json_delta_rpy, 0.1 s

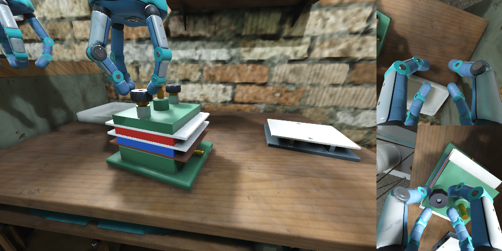R 365 120 149, 0 0 -100, 89 -45 0, 37, tips 0 -25 123, 26 0 123, 0 25 123, -25 0 123. L 391 360 181, -1 0 -100, -91 42 1, 41, tips 0 27 123, 27 0 123, 0 -27 123, -27 0 123. Base. Head 10 22. Camera 171 16 171, 91 16 -37, 18 -98 0

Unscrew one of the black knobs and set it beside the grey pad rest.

{"right": {"position": {"x": 0.5, "y": -0.1, "z": -2.7}, "rotation": {"roll": 0.1, "pitch": 0.0, "yaw": -11.8}, "grip": 0.23}}
